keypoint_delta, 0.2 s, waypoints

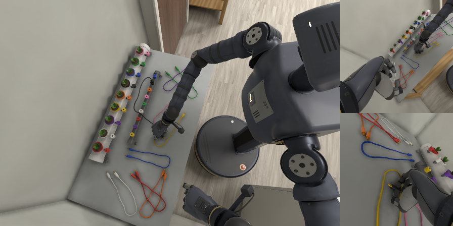R -111 1110 248, 0 100 0, -81 0 -59, 0, tips 18 35 105, 19 57 107, 6 44 67, -10 41 60, -21 40 54. L 55 704 -54, 0 100 0, 83 0 -56, 11, tips 17 -29 106, 17 -66 108, 6 -43 74, -10 -40 66, -22 -39 60. Base. Camera 1106, -5 94 33, 100 5 0

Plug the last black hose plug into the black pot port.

R500494500t503516490i504483490m500500499r500501498l500501499 L500500500503500498496500503t500500500i500500500m500500500r500500500l500500500 B500500500
